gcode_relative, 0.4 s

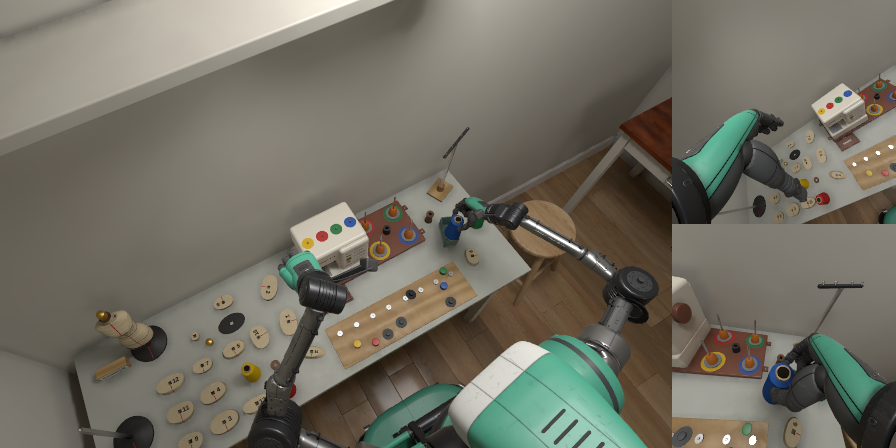R 564 -344 236, 11 40 -91, 96 -29 -1, 22, tips 15 21 124, 14 70 125, 7 45 63, -10 43 56, -22 42 51. L 463 205 617, 0 0 -100, -100 0 0, 96, tips 15 12 123, 21 -106 124, 4 -106 125, -13 -107 122, -28 -104 102. Base. Camera 120 298 1507, 44 -20 -88, -48 -88 -4

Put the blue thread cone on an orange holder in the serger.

T1 G91 G1 X63.3 Y45.2 Z30.7 A-0.2 B-0.4 C-15.9 S6.7
